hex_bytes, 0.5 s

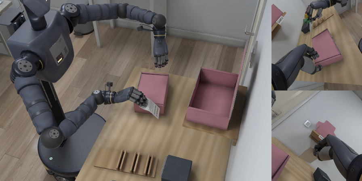R -36 1136 954, 85 49 -22, 50 -87 1, 0, tips 15 42 123, 22 53 125, 4 54 125, -12 49 121, -28 52 109. L 44 1161 1240, 0 100 0, 1 0 100, 30, tips 15 -25 125, 21 -69 126, 4 -70 125, -13 -70 122, -27 -72 109. Base. Camera 1313, -5 74 67, 100 6 0

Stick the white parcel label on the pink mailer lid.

D9B81B6C87BB8526FFFFF800800800800800800800800800800800800800800800800800800800800800B04800800800800800800800800800800800800800800800800800800
